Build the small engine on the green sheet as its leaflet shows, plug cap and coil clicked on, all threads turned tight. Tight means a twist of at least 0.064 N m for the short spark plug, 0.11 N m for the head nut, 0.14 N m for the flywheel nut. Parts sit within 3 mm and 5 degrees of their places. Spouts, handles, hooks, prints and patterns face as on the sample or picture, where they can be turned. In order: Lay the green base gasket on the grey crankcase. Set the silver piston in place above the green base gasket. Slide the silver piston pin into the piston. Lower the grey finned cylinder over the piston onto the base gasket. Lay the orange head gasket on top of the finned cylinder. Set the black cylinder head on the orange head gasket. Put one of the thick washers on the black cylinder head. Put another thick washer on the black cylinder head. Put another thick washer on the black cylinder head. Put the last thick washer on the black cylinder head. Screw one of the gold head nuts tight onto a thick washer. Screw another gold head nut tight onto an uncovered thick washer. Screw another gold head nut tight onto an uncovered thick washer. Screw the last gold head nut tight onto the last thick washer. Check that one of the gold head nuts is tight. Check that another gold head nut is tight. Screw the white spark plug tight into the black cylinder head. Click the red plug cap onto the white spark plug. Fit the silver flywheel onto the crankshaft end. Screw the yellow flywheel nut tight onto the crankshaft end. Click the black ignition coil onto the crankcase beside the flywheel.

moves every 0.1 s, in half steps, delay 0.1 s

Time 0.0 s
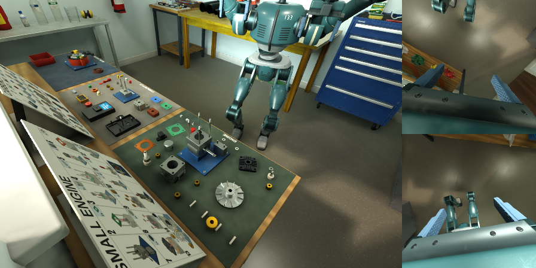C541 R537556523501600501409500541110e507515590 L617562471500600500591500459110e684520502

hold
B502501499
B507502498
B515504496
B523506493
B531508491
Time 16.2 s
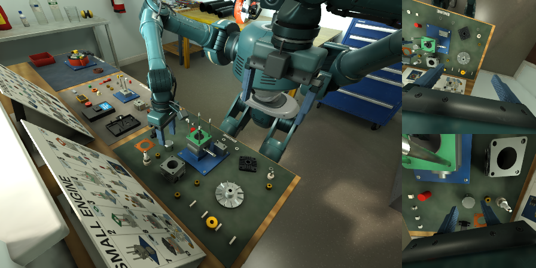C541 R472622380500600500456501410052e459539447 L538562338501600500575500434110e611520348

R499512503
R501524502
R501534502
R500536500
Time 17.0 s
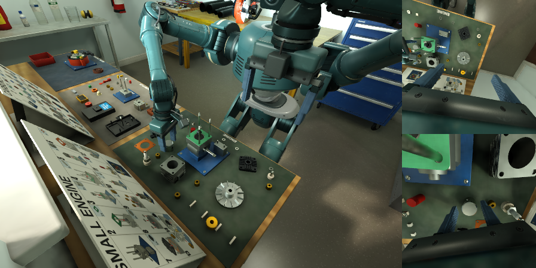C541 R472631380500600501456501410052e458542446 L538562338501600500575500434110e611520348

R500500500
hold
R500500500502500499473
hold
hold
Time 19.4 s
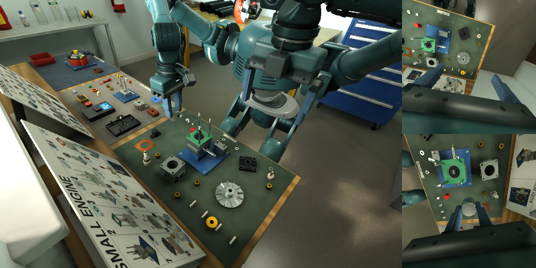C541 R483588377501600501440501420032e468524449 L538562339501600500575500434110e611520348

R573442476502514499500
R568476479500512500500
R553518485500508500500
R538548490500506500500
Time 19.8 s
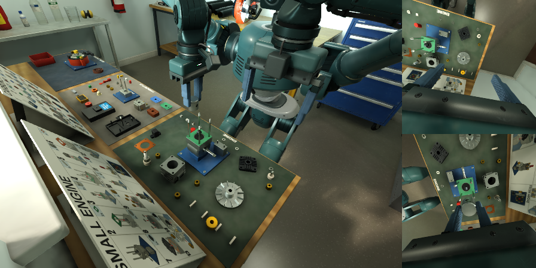C541 R497581372500600501433501426032e476520443 L538562338501600500575500434110e611520348

R520574495
R507580496
R502566499
R500542500
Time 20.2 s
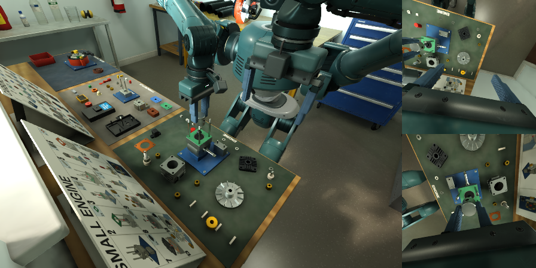C541 R499595371501600501432501427032e476523440 L538562338501600500575500434110e611520348

R500518500
R500506500
hold
hold
R497504499500502500500
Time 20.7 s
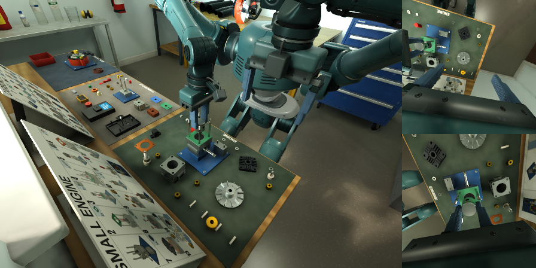C541 R499599371500600501432501427032e475525439 L538562338501600500575500434110e611520348

R497508499498504501500
R497512499
R500512500
hold
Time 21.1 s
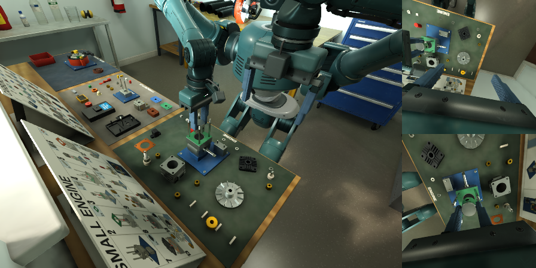C541 R499600371500600500431500428032e475526439 L538562339501600500575500434110e611520348

hold
hold
R500512500e504500498
R500524500e502504495
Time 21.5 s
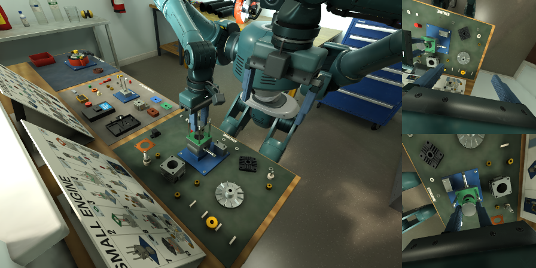C541 R499602371500600500431500428032e475526439 L538562339501600500575500434110e611520348

R500526500e499506494
R500520500
hold
R500504500
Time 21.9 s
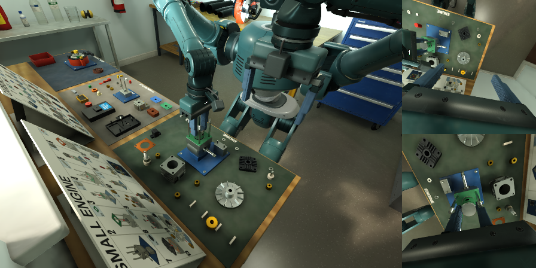C541 R499606371500600500431500428032e475527437 L538562339501600500575500434110e611520348

hold
hold
R500500500500500500510
hold
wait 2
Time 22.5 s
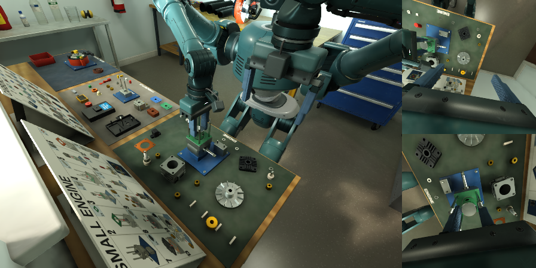C541 R499606371500600500431500428042e475527437 L538562338501600500575500434110e611520348

hold
hold
R500484500 L508514503501496502460
R500466500 L517530507502490504460
R500440500 L529550512508466512460
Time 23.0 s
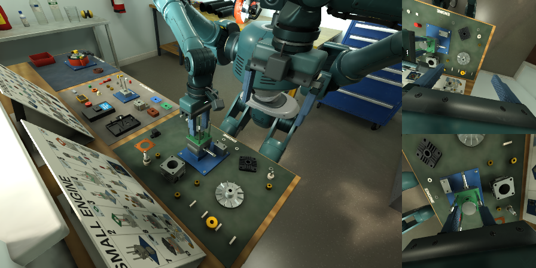C541 R499603371500600500431500428042e475526438 L540565339499600501577501437110e614521347

R498422501500498500500 L533564517513442521500
R494424510500496500500 L537576519522424525500e596564481
R487440522500490500500 L535578520527416527460e597578483
R468460548500474500500 L532578520535412525460e597596484
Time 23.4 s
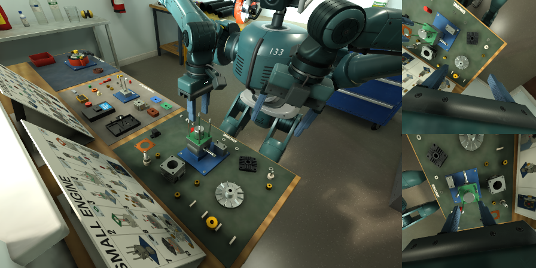C541 R498590372500600500432500426042e476522442 L546578343484598508595518474088e627528345

R454474573500456500500 L531576518539414523460e596604494
R441488591500444500500 L529576517544418520460e588610505
R435500598500438500500 L529576517547420519461
R434508600502436499500 L525574514550426515500
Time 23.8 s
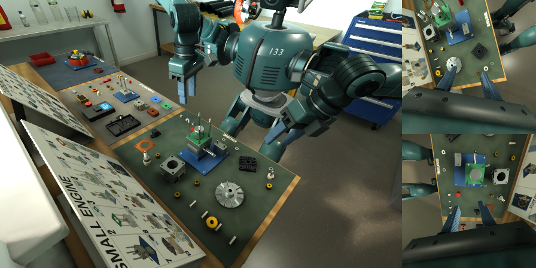C541 R488585388501600500459500409042e467521456 L552594347460590518587531539052e646549343

R436514600501434502500 L522570513551432512500
R435518598501434502500 L519566511550440510500
R436520595501438502500e465546603 L516562510549448509500
R442520585502450499500e477542592 L513560507539460507500
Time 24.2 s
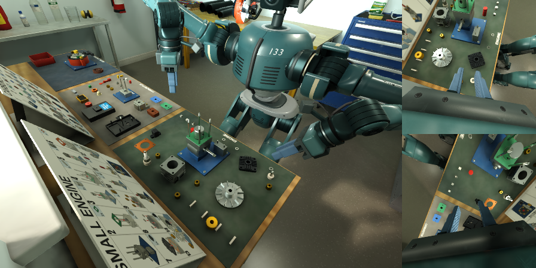C541 R474589411501600500510500401042e454531483 L557609350440576526551511585026e662572353

R453518571503462501500 L509558504529472503500e523522524
R469514549501478502500 L505546502516484501500e512502510
R480510531 L503534501507494501500e506494504
R489504514500498500500 L501518502
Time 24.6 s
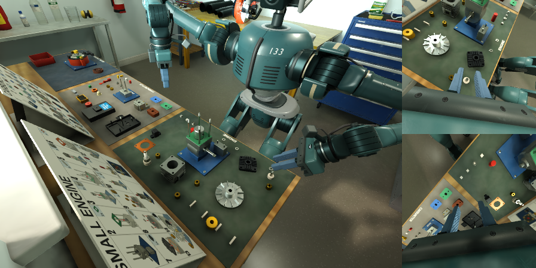C541 R467592422501600500528500404042e452537496 L558619350435571528539499592026e665574356

L500506500
hold
hold
L500510500
L501524502
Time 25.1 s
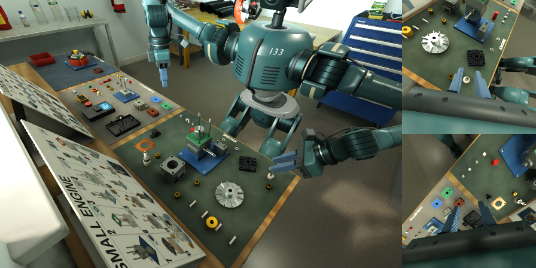C541 R466592423501600500529500404042e452538496 L558620350435571528539500592026e665574356

L501534502
L500534500
L500528500
L500520500
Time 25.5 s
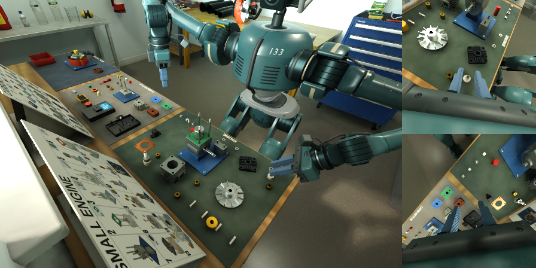C541 R466592423501600500529500404042e452538496 L558627351435571528539499592026e665574355

hold
hold
hold
L500500500502498499474
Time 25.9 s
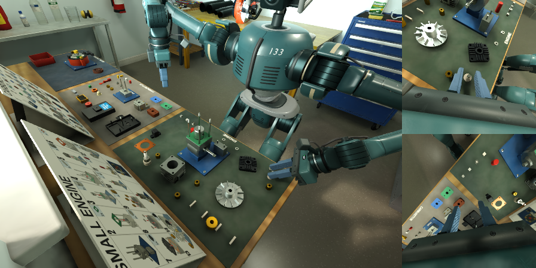C541 R466592423501600500529500404042e452538496 L558629351435571528539500592026e664574355

hold
L500500500500500500500
hold
hold
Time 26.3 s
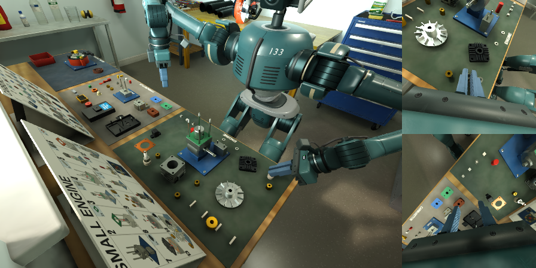C541 R466592423501600500529500404042e452538496 L558629351435571528539499592007e664574355

hold
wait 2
L500490500
L500480500
L500472500
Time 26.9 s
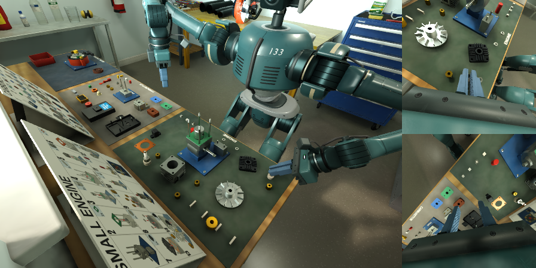C541 R466592423501600500529500404042e452538496 L558627351435571528539499592006e665574356

L497466499504498498500
L496460500512488494500
L491456500521480489500
L485458501530472485500
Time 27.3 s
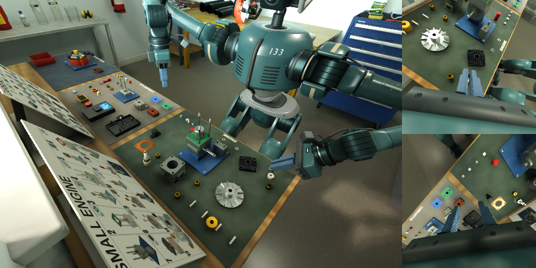C541 R466592423501600500529500404042e452538496 L558620351436571528534493594006e665574356

L482462500536466482500
L479468502542460481500
L474470502544456480500
L468472503548454476500
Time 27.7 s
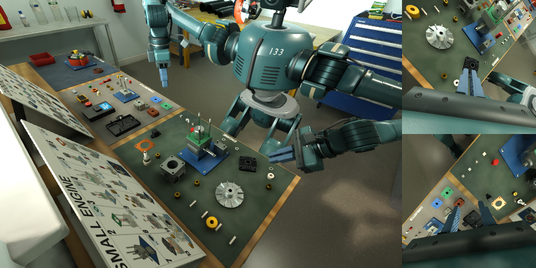C541 R466592423501600500529500404042e452538496 L553612351438571532502461592006e660570351

L462474501549452473500
L459478503551448472500
L454480503553446471500
L454484503554446468500
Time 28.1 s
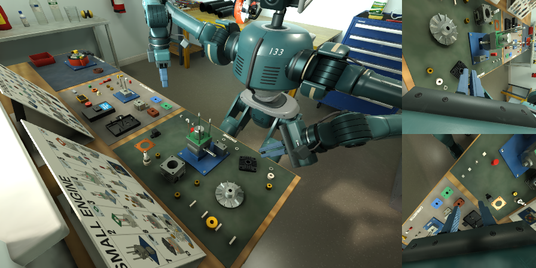C541 R466592423501600500529500404042e452538496 L545607351440572536462435566006e651565344

L453488504553446467500
L452492506553444467500e449466474
L451494509553444467500
L452496506552444465500
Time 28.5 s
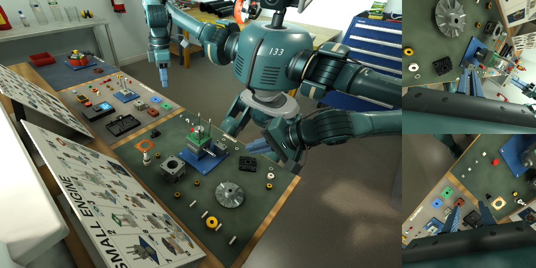C541 R466592423501600500529500404042e452538496 L536605352442572539431432524006e643560339

L453498508551446463500
L454500510549448464500
L456500511545450466500
L458502510542452468500e447470493
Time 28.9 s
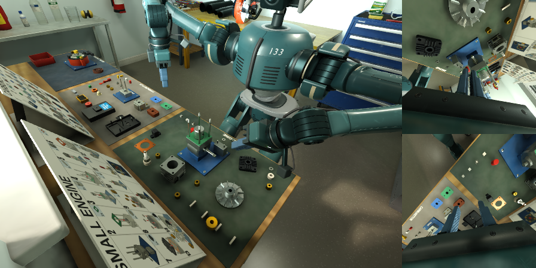C541 R466592423501600500529500404042e452538496 L525605355446572544416456468006e628553334

L461504511540456468500e448470495
L463504512537460470500
L465506515533462472500
L464510518529468477500
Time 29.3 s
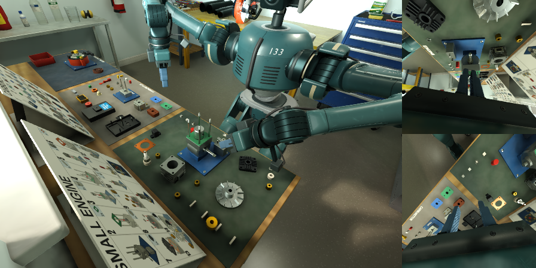C541 R466592423501600500529500404042e452538496 L517606357448571547425487435006e618547334

L463510521522476482500
L468512521512486489500
L476510519504494496500
L488504513
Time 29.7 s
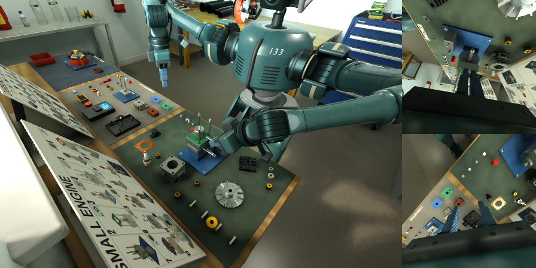C541 R466592423501600500529500404042e452538496 L510608361449571548432501426006e610545333

L496500504
hold
L500500500
hold
L497500504
L495500507501502502500
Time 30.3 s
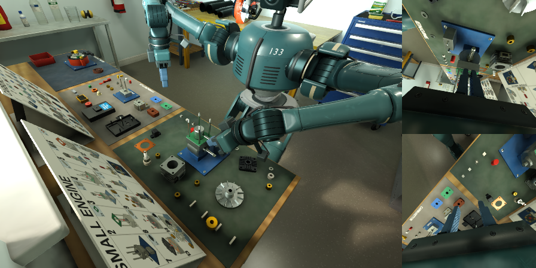C541 R466592423501600500529500404042e452538496 L510608362449571548432501426006e609545333

hold
hold
hold
L498500501
L496500504
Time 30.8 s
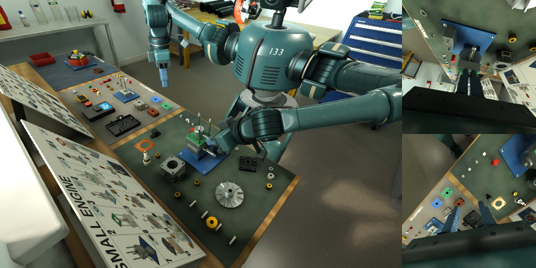C541 R466592423501600500529500404042e452538496 L509608363448570549432501427006e609546333

L494500505
L494502505
hold
hold
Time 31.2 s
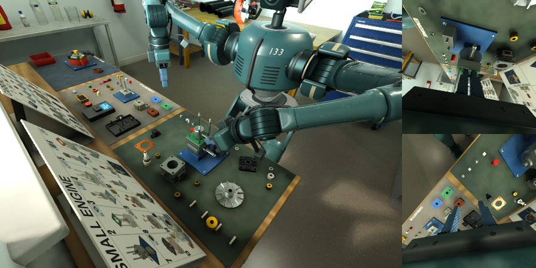C541 R466592423501600500529500404042e452538496 L508608364449570549432501427006e607545333

hold
L496500504
L491500509
L488500513
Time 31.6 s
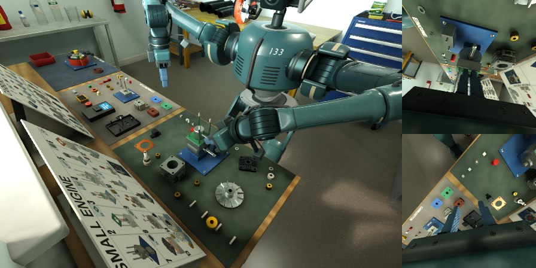C541 R466592423501600500529500404042e452538496 L507608364448570549432501427006e606545333

L488498511
L492498506
hold
hold
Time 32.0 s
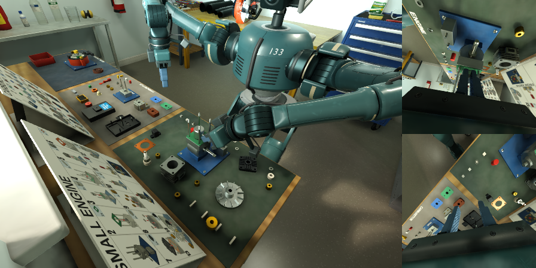C541 R466592423501600500529500404042e452538496 L506608366449571549432501427006e604545334

L500500500500500500510
L500500500500500500508
hold
L500500500
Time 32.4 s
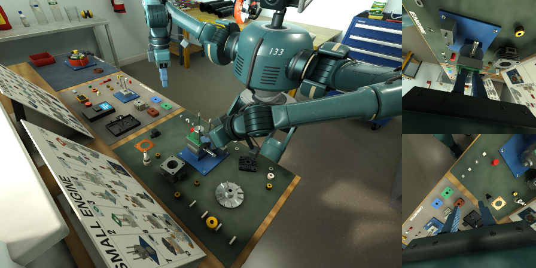C541 R466592423501600500529500404042e452538496 L505608366449571549432501427014e604545334

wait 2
L506500495
L511500490
L513500487
L512500489
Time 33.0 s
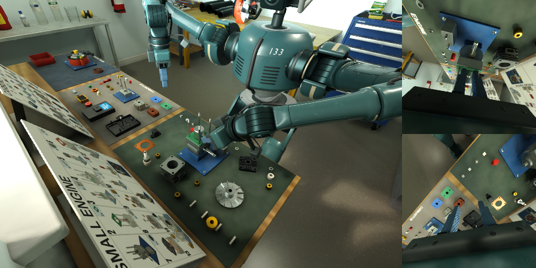C541 R466592423501600500529500404042e452538496 L507608365449570549432501427014e606545333

hold
hold
L500500500
hold
L500500500500500500486
